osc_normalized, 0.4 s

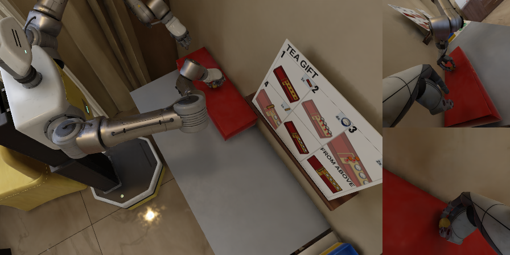R 713 -94 116, 4 -2 -100, 98 -17 4, 19, tips 16 33 133, 27 68 135, 6 70 135, -11 46 60. L 670 135 204, 25 -9 -96, -24 96 -15, 7, tips 16 -34 134, 17 -67 136, 7 -47 80, -11 -43 71. Base. Camera 334 -673 1169, 14 37 -92, 87 -48 -6

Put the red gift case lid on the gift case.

[0.004, 0.001, -0.025, 0.000, 0.000, 0.000, 0.91, 0.000, 0.000, 0.000, 0.000, 0.000, 0.000, 0.000, 0.000, 0.000, 0.000, 0.000, 0.000, 0.000, 0.000, 0.000, 0.000, 0.000, 0.000, 0.86, 0.000, 0.000, 0.000, 0.000, 0.000, 0.000, 0.000, 0.000, 0.000, 0.000, 0.000, 0.000, 0.000, 0.000, 0.000]
